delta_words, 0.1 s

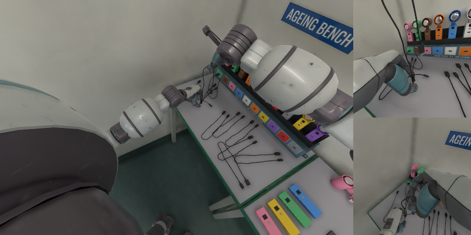R 162 433 575, -31 91 29, 67 0 74, 0, tips 25 46 133, 32 61 135, 9 56 79. L 136 689 586, 43 90 6, -35 23 -91, 12, tips 22 -35 153, 23 -81 155, 9 -55 93. Base. Camera 743, 0 82 57, 100 0 0

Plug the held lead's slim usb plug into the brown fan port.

R right 0t501509495i497493494m500500500 L left 3 down 1 near 3 close 1t500501500i501500500m500500500 B500500500
